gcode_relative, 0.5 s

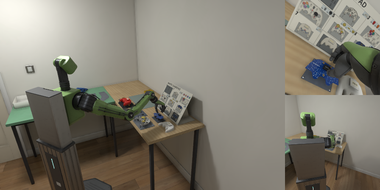R 685 -413 73, 0 0 -100, 80 -60 0, 30, tips 15 25 124, 24 69 125, 6 69 125, -10 40 66. Base. Camera -742 -1069 892, 80 47 -38, 49 -87 -4

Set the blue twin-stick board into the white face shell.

G91 G1 X0.5 Y0.5 Z-22.7 A0.1 B0.1 C0.7 S29.4
